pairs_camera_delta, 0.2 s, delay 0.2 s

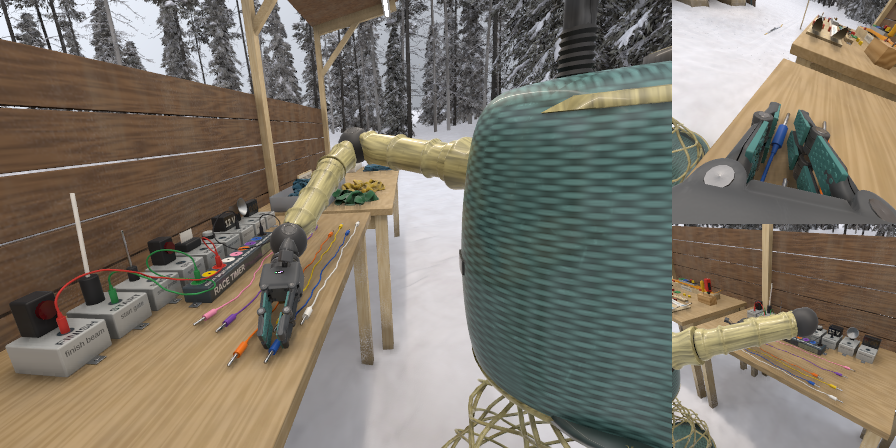R -112 199 602, -1 68 -73, -99 7 8, 22. Base. Camera 368, -9 -96 -26

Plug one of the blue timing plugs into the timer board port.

position x=+0 y=+1 z=+0 rotation rx=-0.1 ry=+0.1 rz=-0.2 grip=-22
